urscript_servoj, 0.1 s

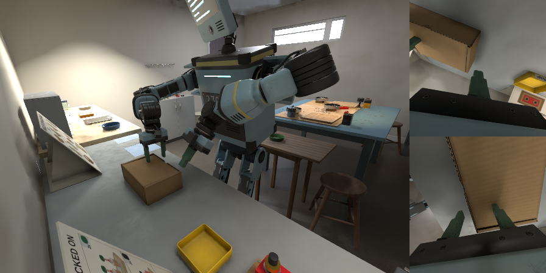R joints 86 22 -86 97 74 -90 -15, 443 -65 84, 3 -1 -100, 100 -1 3, 64. L joints 116 43 -124 130 -140 57 110, 445 149 134, 58 -18 -79, 2 98 -21, 0. Torso joints 501. Base. Camera 771 636 455, -62 -70 -36, -74 67 -4
servoj([1.5020, 0.3882, -1.5008, 1.6905, 1.2907, -1.5682, -0.2635]) # right
rq_move(106) # right
servoj([2.0202, 0.7527, -2.1598, 2.2737, -2.4470, 1.0021, 1.9183]) # left
rq_move(255) # left
set_torso([0.501])
set_base([0.000, 0.000, 0.0000])

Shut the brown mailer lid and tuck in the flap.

servoj([1.4953, 0.3829, -1.5051, 1.6717, 1.2985, -1.5670, -0.2752]) # right
servoj([2.0234, 0.7542, -2.1591, 2.2716, -2.4436, 1.0000, 1.9149]) # left
set_base([0.000, 0.000, -0.0002])
